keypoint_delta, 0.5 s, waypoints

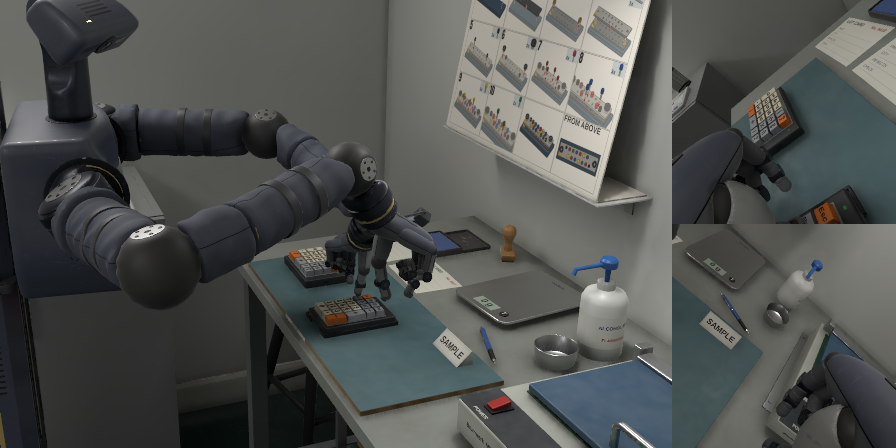R 94 570 1194, -7 100 -3, 90 8 43, 11, tips 15 28 124, 15 66 126, 6 43 74, -10 41 66, -21 39 60. L 39 729 1557, -4 100 9, 37 10 -92, 14, tips 15 -26 125, 15 -67 126, 6 -43 74, -10 -40 66, -21 -39 59. Base. Camera 793, 0 36 93, 100 -1 0

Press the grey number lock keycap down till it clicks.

R500500500t500500500i500499500m500500500r499500500l500499499 L499520499498501505494497513t500500500i500500500m500500500r500500500l500500500 B500500500
